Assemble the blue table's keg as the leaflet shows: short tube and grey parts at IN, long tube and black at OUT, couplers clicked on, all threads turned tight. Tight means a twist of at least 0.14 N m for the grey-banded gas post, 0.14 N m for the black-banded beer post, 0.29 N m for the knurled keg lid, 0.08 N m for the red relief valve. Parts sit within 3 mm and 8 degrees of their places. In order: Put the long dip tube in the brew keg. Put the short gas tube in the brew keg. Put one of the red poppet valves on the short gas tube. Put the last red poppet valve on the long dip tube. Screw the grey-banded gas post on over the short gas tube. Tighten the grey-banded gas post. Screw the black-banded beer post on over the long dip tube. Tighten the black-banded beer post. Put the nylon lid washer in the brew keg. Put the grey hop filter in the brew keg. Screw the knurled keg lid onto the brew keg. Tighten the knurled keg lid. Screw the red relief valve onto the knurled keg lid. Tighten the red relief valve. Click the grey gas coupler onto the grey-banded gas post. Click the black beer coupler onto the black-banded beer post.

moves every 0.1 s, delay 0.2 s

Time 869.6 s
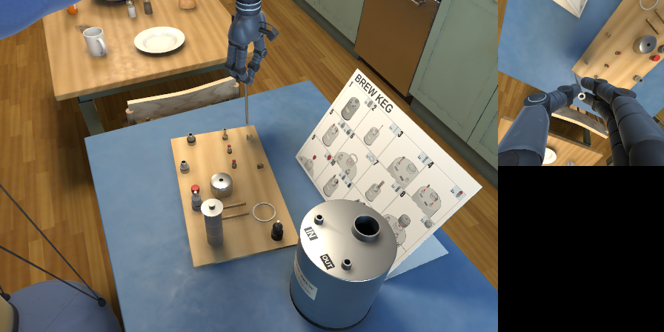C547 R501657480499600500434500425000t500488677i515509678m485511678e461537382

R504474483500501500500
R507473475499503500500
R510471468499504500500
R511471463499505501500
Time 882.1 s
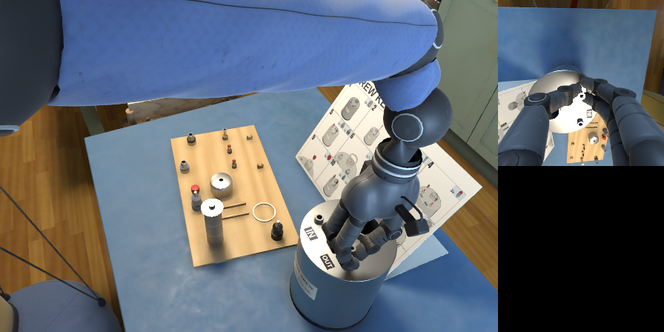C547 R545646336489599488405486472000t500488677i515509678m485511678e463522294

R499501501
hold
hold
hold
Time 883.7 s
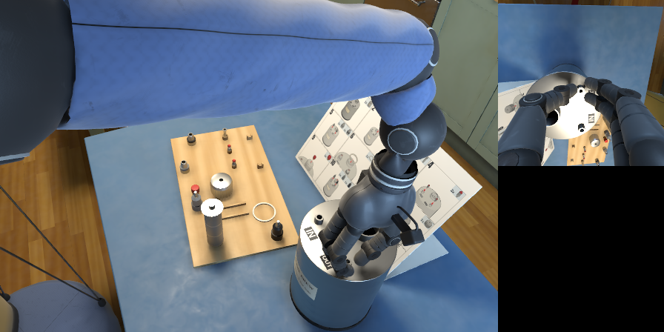C547 R545650336490599489405487472014t500481677i515517678m485518679e464524293

R498494502
R498486502
R495481509
R490481521
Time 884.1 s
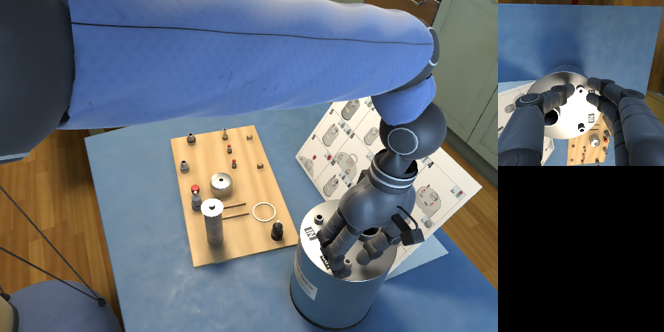C547 R545649337490599489405487472020t500478677i515520678m485521678e463523293

R484487534
R479494544500501499500
R477500549e505502517
R476504550501502499500e506504519
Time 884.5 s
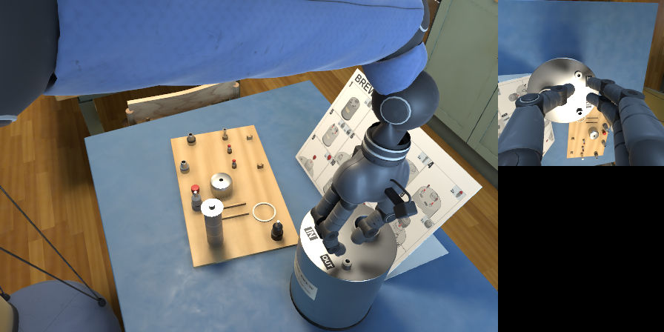C547 R542643345490599489405487472020t500478677i515520678m485521678e463520295

R476507551e507507519
R476508551502502499500e508509519
R477509551e508511520
R477510549502502499500e508511522
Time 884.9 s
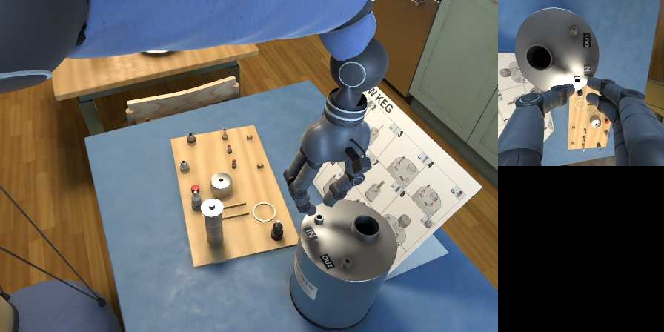C547 R532644366492599490404489474020t500478677i515520678m485521678e464520302

R477511550
R476512550502501499500
R476513550502502499500
R477514548502502499500
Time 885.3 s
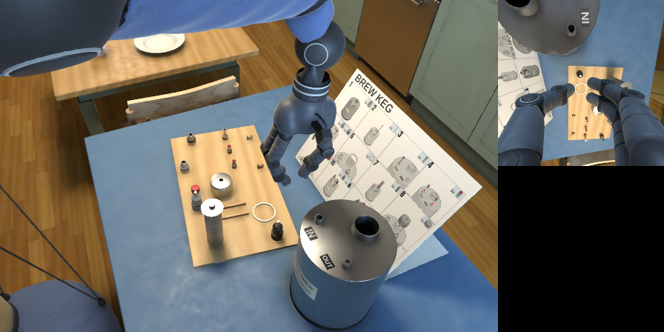C547 R522650390493599492403491477020t500478677i515520678m485521678e468524314

R477514549501501499500e506514531
R478515549501501499500e505513533
R477516549502502499500e505515533
R477516548502502499500
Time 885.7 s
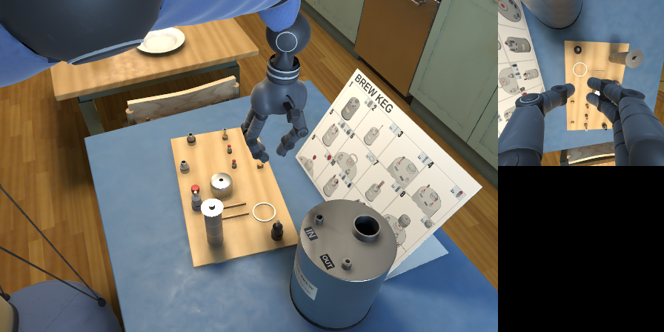C547 R514656408494600494403493479020t500478677i515520678m485521678e470528324

R477517548501502498500
R478518548501501498500
R478519548502501499500
R479519547502502499500
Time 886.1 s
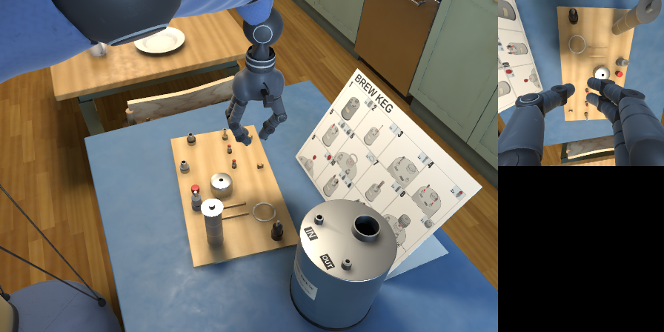C547 R503664432496600496402495482020t500478677i515520678m485521678e472536343

R478520546502502498500e499521538
R478522546e496519541
R478524545501501498500
R479526545502502498500
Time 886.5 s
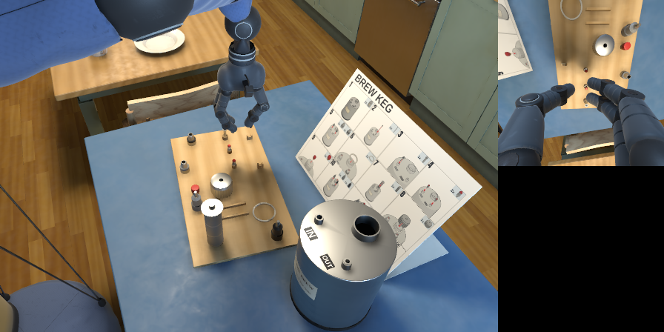C547 R496672450497600497401497484020t500478677i515520678m485521678e471542355

R482527540
R485528532501501499500
R489524522501501499500
R493517512
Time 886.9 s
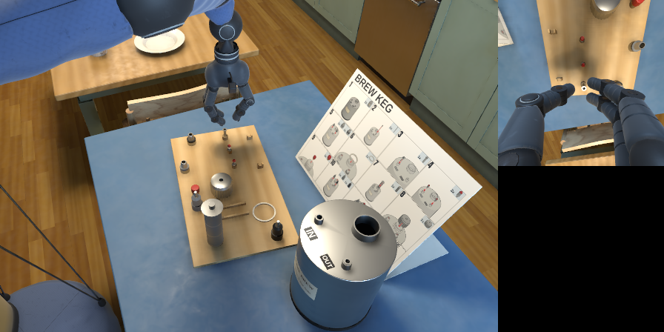C547 R487684468499600499401499486020t500478677i515520678m485521678e469552371

R497509504501501499500
R499503500
hold
hold
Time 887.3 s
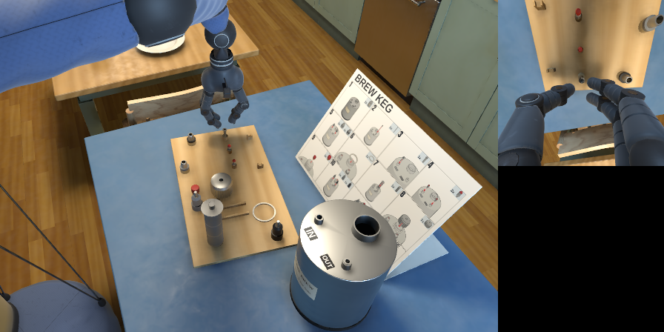C547 R484692475500600499401500487020t500478677i515520678m485521678e468558378

hold
hold
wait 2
R500499499
hold
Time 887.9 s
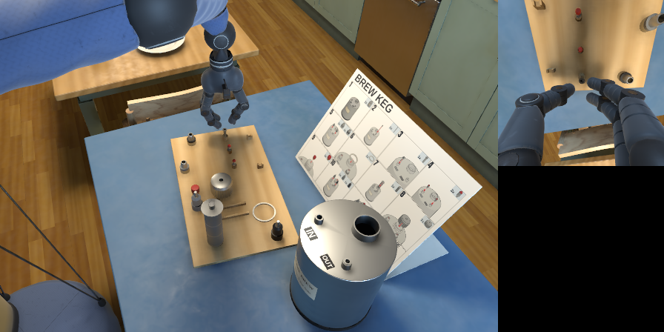C547 R484692475500600500401500487020t500478677i515520678m485521678e468559377

hold
hold
R498506500
R498512499
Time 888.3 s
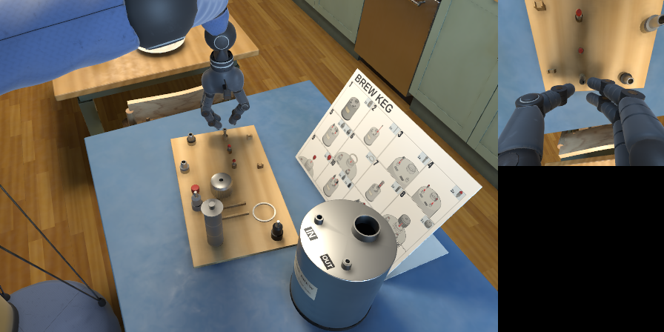C547 R485693474500600500401500487020t500478677i515520678m485521678e468559377

R498517499
R499517500e499512506
R499513500
R498508500
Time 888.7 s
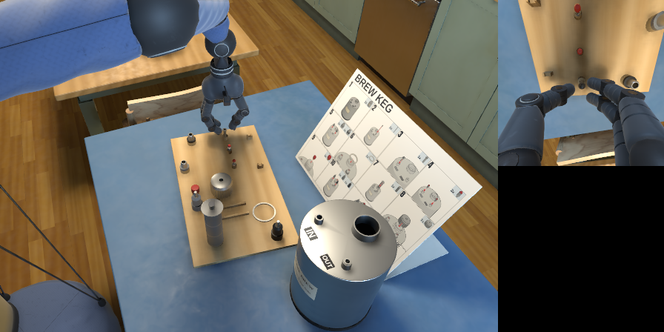C547 R485699474500600500401500487020t500478677i515520678m485521678e468563378

hold
hold
hold
Rt500506500i500496500m500495500
